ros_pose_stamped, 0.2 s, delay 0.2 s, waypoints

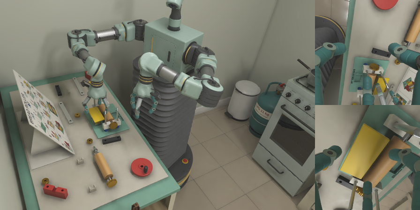R 485 -90 929, 2 -1 -100, -94 34 -2, 82, tips 0 -55 147, 39 25 147, -40 23 147. L 437 160 1042, 17 4 -99, 90 39 17, 78, tips 0 47 147, 41 -24 147, -41 -24 147. Base. Camera 1154 766 1847, -63 -45 -63, -64 76 9
right_pose: {position: {x: 0.4846, y: -0.0900, z: 0.9292}, orientation: {x: -0.575, y: 0.818, z: -0.009, w: 0.004}}
right_gripper: {position: 0.0825}
right_thumb: {thumb_x: 0.0000, thumb_y: -0.0548, thumb_z: 0.1466}
right_index: {index_x: 0.0393, index_y: 0.0245, index_z: 0.1467}
right_middle: {middle_x: -0.0402, middle_y: 0.0234, middle_z: 0.1467}
left_pose: {position: {x: 0.4370, y: 0.1604, z: 1.0420}, orientation: {x: 0.547, y: 0.833, z: 0.063, w: 0.059}}
left_gripper: {position: 0.0781}
left_thumb: {thumb_x: 0.0000, thumb_y: 0.0466, thumb_z: 0.1470}
left_index: {index_x: 0.0410, index_y: -0.0239, index_z: 0.1467}
left_middle: {middle_x: -0.0407, middle_y: -0.0237, middle_z: 0.1468}
base: {forward: 0.0000, left: 0.0000, turn_left: 0.000}

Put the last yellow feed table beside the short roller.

right_pose: {position: {x: 0.4700, y: -0.1044, z: 1.0064}, orientation: {x: -0.571, y: 0.821, z: -0.006, w: 0.002}}
right_gripper: {position: 0.0841}
right_thumb: {thumb_x: 0.0000, thumb_y: -0.0498, thumb_z: 0.1466}
right_index: {index_x: 0.0430, index_y: 0.0264, index_z: 0.1468}
right_middle: {middle_x: -0.0425, middle_y: 0.0255, middle_z: 0.1468}
left_pose: {position: {x: 0.4369, y: 0.1607, z: 1.0420}, orientation: {x: 0.547, y: 0.833, z: 0.063, w: 0.059}}
left_gripper: {position: 0.0790}
left_thumb: {thumb_x: 0.0000, thumb_y: 0.0474, thumb_z: 0.1469}
left_index: {index_x: 0.0412, index_y: -0.0245, index_z: 0.1470}
left_middle: {middle_x: -0.0407, middle_y: -0.0236, middle_z: 0.1469}
base: {forward: 0.0004, left: -0.0003, turn_left: 0.000}
